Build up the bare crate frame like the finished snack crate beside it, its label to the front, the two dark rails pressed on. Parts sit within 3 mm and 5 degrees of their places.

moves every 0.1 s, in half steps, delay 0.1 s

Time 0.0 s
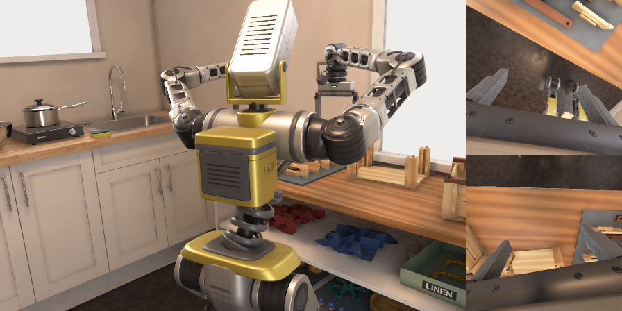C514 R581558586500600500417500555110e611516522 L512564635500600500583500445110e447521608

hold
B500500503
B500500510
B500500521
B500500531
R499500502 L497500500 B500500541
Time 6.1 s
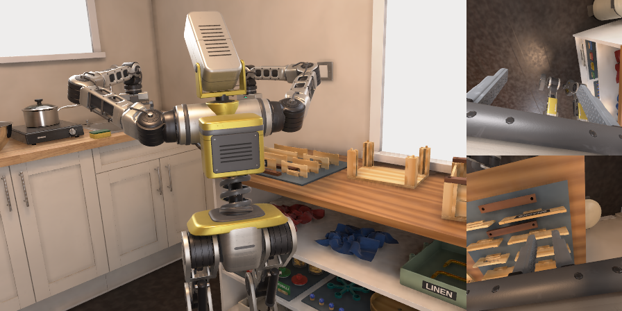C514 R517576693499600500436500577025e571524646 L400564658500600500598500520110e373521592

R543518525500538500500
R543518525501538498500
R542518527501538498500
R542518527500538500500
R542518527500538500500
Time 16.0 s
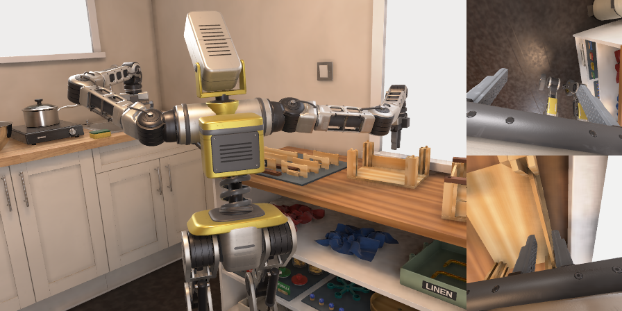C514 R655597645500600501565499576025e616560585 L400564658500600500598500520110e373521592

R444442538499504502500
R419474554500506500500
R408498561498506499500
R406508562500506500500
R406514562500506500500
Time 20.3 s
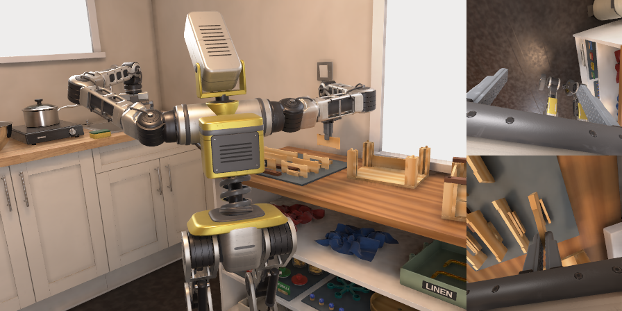C514 R597594681500600501586500550006e611545610 L400564658500600500598500520110e373521592

R523476467500536500500
R523478467500536500500
R524480468497536500500
R524480468498536499500
R524480465500536500500
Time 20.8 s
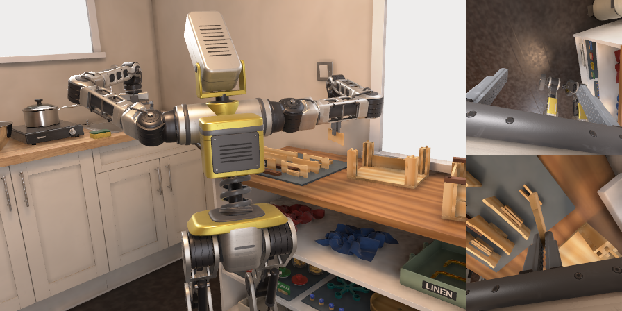C514 R604588671500600500599500515006e614549601 L400564658500600500598500520110e373521592

R525482464500536500500
R527484465500536500500
R524486465500536500500
R524486465500536500500e501522478
R525486464498536499500
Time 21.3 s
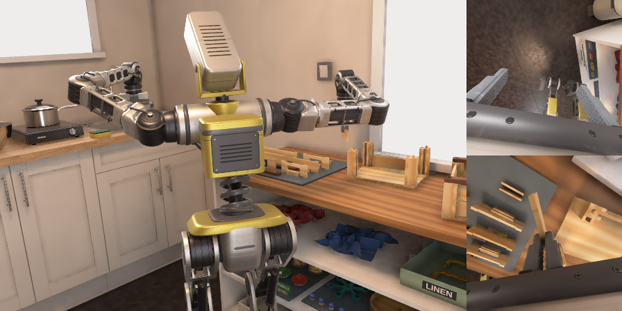C514 R611583662500600501598500482006e616555593 L400564658500600500598500520110e373521592

R525490464500534500500
R528494463500536500500e503508470
R528498463499536502500e504496465
R526502462497536500500
R521510469498532499500
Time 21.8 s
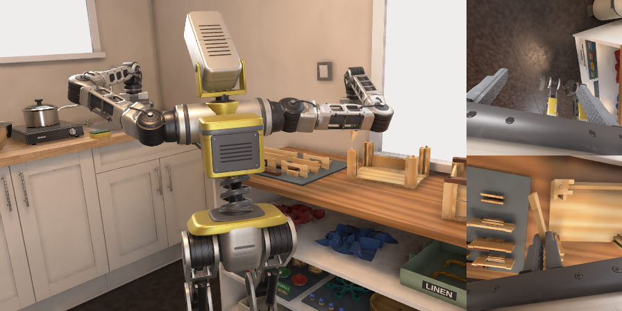C514 R618581652500600501587501450006e616557585 L400564658500600500598500520110e373521592

R513520480501530498500e501502473
R507522490500520500500e501492476
R504512495500510500500e500498490
Re500500500
hold
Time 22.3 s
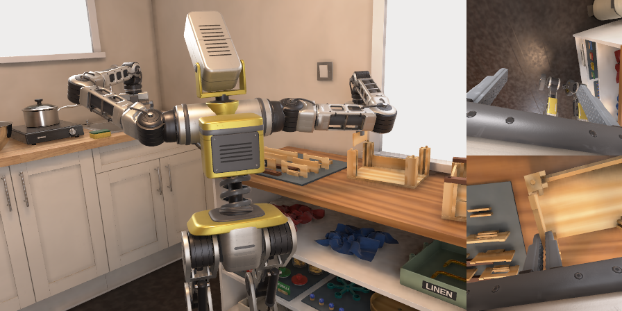C514 R621585648500600500576500435006e616557581 L400564658500600500598500520110e373521592

hold
hold
R499508502500498500500
R498518503
R499520502e500494493
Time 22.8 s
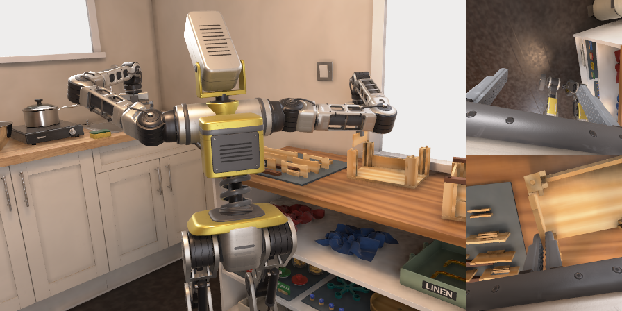C514 R621587648500600500576500435006e616557580 L400564658500600500598500520110e373521592

R500520500e500492493
R500532500e500496490
R500548500
R500564500
R500576500502500501500
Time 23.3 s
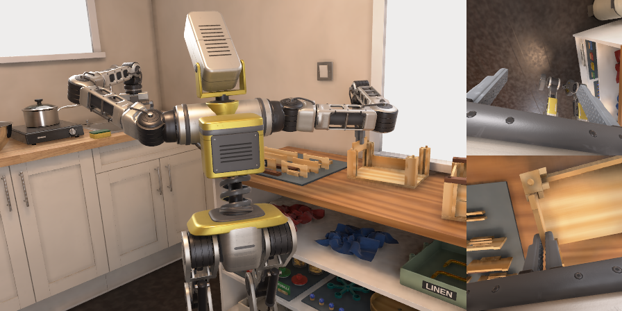C514 R621595648500600500576500435006e616556578 L400564658500600500598500520110e373521592

R500576500
R500566500
R500548500e499506494
R500530500
R500514500
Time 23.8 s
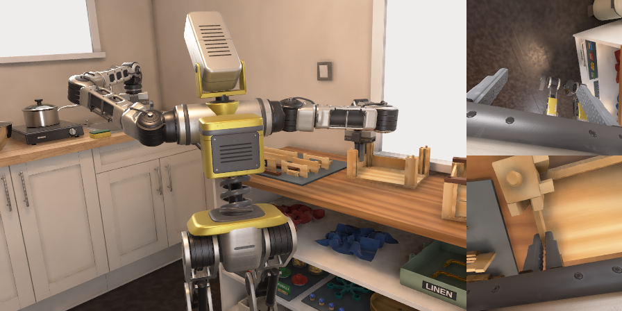C514 R621613648500600501576501435006e616557576 L400564658500600500598500520110e373521592

hold
hold
R500502500500500500519
hold
hold
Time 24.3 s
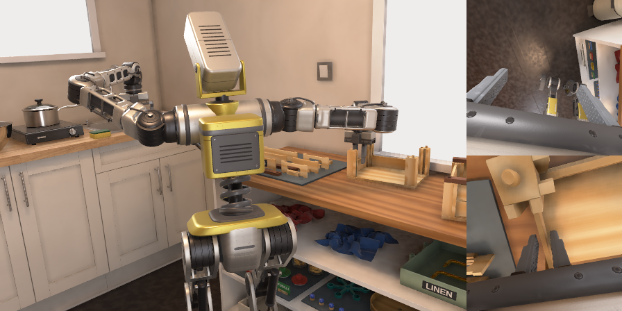C514 R621613648500600501576501435025e616557576 L400564658500600500598500520110e373521592

hold
R500496500
R500480500
R500462500
R500440500
R499424502
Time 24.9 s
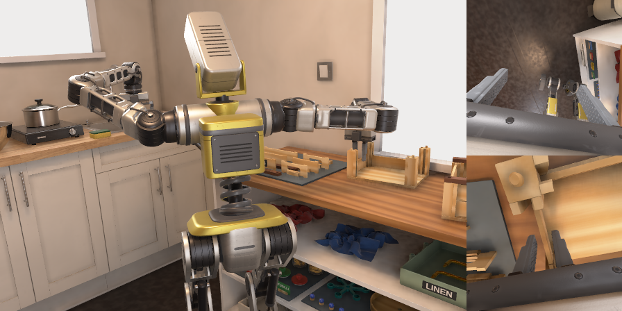C514 R621609648500600501576501435025e616556576 L400564658500600500598500520110e373521592

R492416507498494499500e501500518
R482420514498488499500
R463448532500478500500
R444480548500468500500
R435498556500464500500
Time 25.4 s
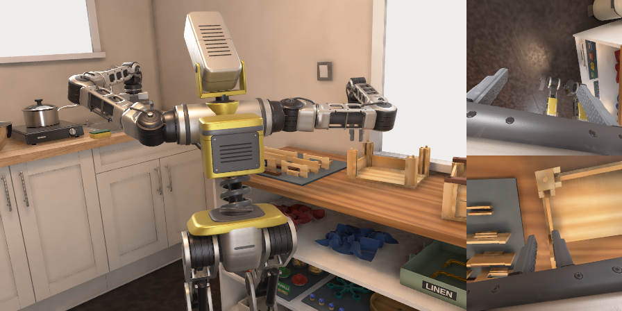C514 R617590652500600501582500442025e617555582 L400564658500600500598500520110e373521592

R434504558500464500500
R435506556500464500500
R435508556500464500500
R433510555499464502500
R435510556500464500500
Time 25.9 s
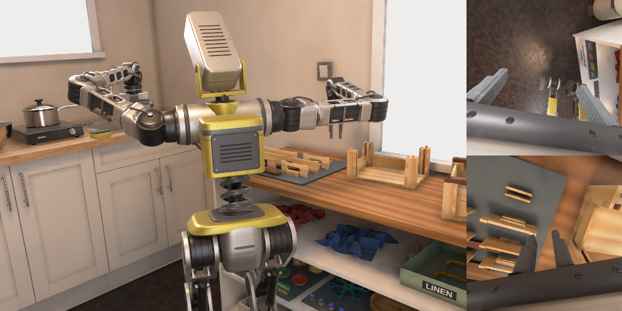C514 R599591667501600501596500472025e615550597 L400564658500600500598500520110e373521592

R436510554500464500500
R436512554500464500500
R435512556500464500500e470484563
R435514556500464500500e467484563
R435512556502464501500e463484562
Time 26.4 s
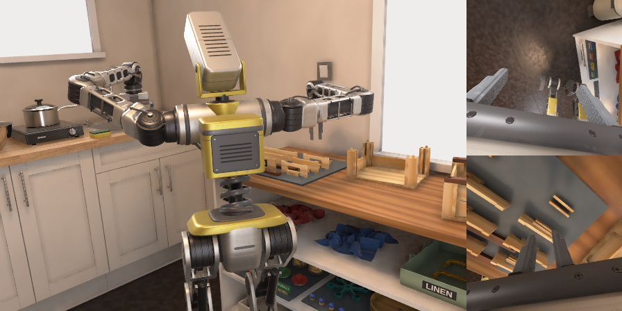C514 R582594681500600500600500506025e609547615 L400564658500600500598500520110e373521592

R435516553500464500500e460490560
R436514554500462500500e455494559
R436518554500464500500e451498558
R436518554500464500500e447502557
R436520554500464500500
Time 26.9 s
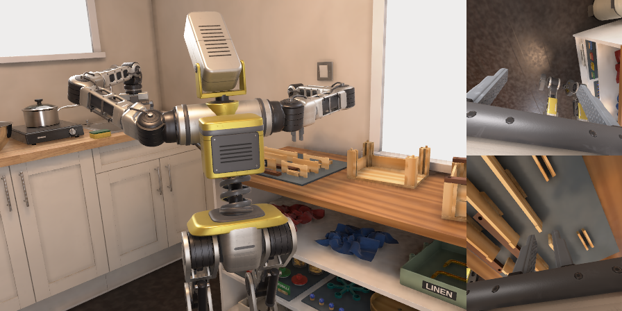C514 R562598698500600500591500542025e594544635 L400564658500600500598500520110e373521592

R441522551502466501500
R448524546502470501500
R462522534500476500500
R474520521500484500500
R488512509501492498500
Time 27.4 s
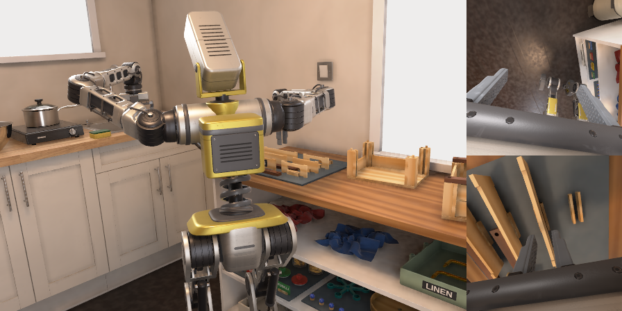C514 R549604709500600499576500565025e581547645 L400564658500600500598500520110e373521592

hold
hold
hold
hold
R500512500500500503500
R500524500
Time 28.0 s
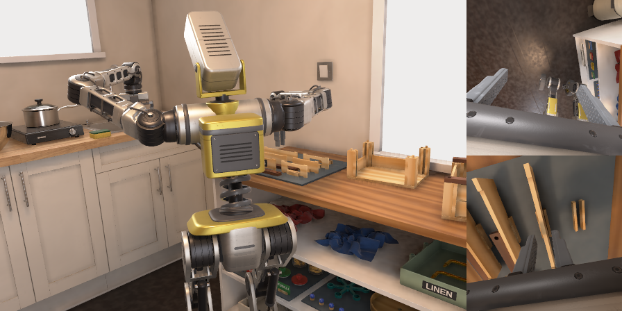C514 R548605710501600500574499567025e581547645 L400564658500600500598500520110e373521592

R501534498
R500534500
R500528500
R500520500
R500510500
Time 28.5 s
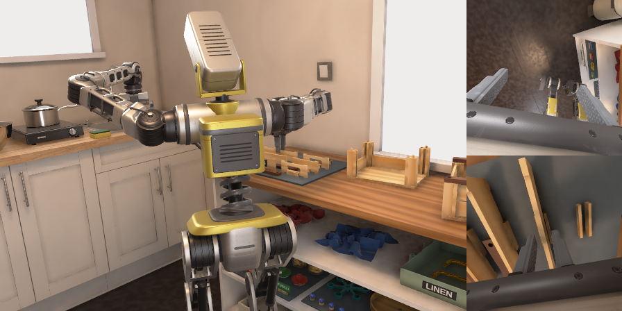C514 R548613710500600500574500567025e581550646 L400564658500600500598500520110e373521592

hold
hold
R500500500500500500475
hold
hold
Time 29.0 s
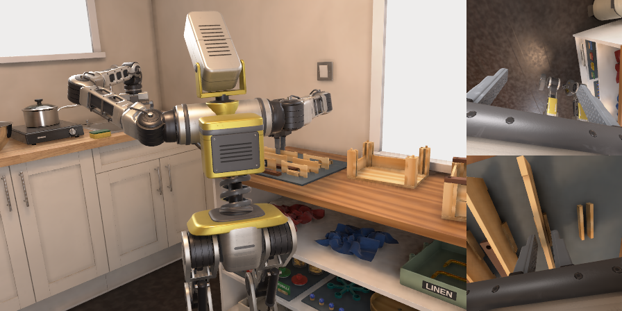C514 R548614710500600500574500567008e581550646 L400564658500600500598500520110e373521592

hold
R500496500
R500480500
R500458500
R501434498
R506420492
